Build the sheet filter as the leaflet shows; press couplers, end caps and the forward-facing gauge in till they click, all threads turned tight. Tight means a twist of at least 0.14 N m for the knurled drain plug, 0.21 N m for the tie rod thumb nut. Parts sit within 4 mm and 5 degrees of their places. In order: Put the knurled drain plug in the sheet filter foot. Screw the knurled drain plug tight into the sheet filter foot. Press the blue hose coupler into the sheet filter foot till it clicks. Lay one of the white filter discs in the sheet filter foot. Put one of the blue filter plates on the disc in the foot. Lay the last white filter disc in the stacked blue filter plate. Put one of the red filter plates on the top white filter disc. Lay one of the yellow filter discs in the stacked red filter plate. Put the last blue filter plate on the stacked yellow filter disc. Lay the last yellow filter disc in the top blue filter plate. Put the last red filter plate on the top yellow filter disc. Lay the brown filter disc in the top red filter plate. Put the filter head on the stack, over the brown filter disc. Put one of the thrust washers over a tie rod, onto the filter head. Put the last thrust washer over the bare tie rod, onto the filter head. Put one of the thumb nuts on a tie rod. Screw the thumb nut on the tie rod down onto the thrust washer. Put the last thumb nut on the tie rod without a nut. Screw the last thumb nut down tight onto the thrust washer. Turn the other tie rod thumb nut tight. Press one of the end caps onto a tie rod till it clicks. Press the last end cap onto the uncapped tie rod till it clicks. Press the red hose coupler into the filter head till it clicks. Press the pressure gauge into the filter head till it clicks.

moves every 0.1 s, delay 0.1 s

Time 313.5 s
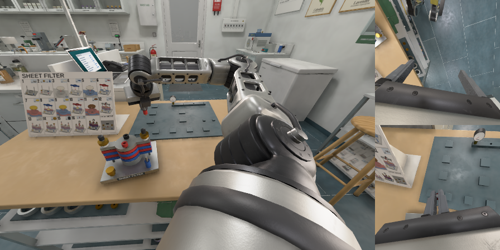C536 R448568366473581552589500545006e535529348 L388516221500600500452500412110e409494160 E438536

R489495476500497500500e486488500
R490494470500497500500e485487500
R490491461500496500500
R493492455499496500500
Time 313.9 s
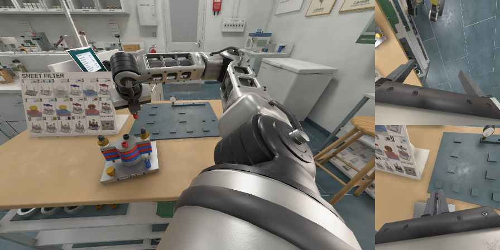C536 R443565353471581551587500549006e528524349 L388516221500600500452500412110e409494160 E438536

R497493458499496500500
R499495468500497500500
R501497474500497500500
R502499468500497500500
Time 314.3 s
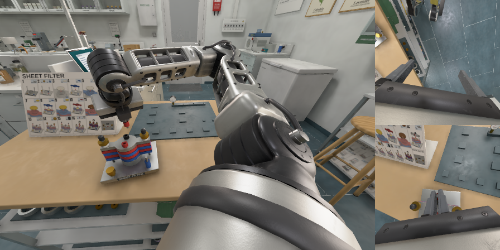C536 R442563337468581550585500553006e521520349 L388516220500600500452500412110e409494160 E438536

R502502465500497500500e483488496
R502508473500497499500
R501510485
R501507494499499500500
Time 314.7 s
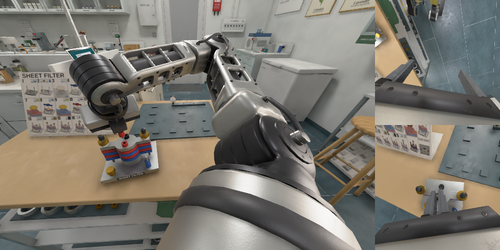C536 R443564325467581548582500557006e515516347 L388516220500600500452500412110e409494160 E438536

hold
hold
hold
R500503501
R500507501
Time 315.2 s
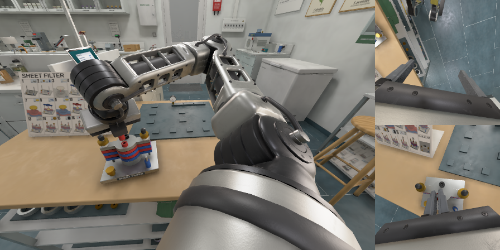C536 R443565324466581548582501557006e514516347 L388516221500600500452500412110e409494160 E438536

R500509500
R500509500
R500511500
R500514500
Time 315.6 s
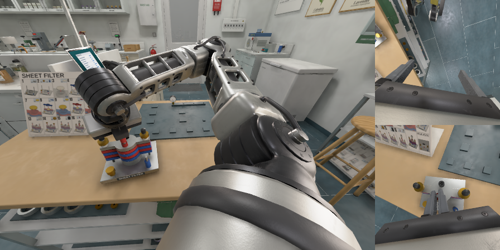C536 R443569324466581548582500557006e513518348 L388516221500600500452500412110e409494160 E438536

R500513500
R500515500
R500516500
hold
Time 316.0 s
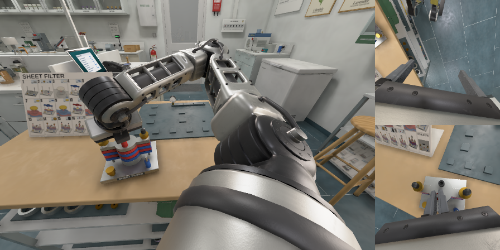C536 R442570325465580549582501557006e513519348 L388516221500600500452500412110e409494160 E438536

hold
R500511500
R500506500
R500502500
R500498500
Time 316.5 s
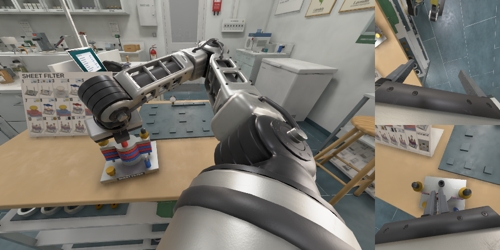C536 R443570325465580549582501557006e513519348 L388516220500600500452500412110e409494160 E438536

R500497500
hold
hold
R500500500
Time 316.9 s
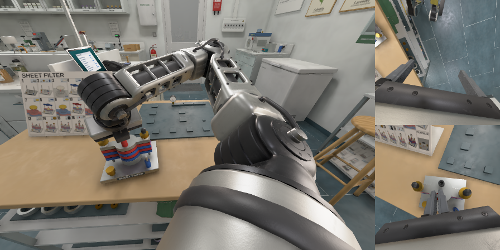C536 R443570324466581548582500558006e513519348 L388516221500600500452500412110e409494160 E438536

hold
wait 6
R500500500500500500540
R500500500500500500540
R500500500500500500540
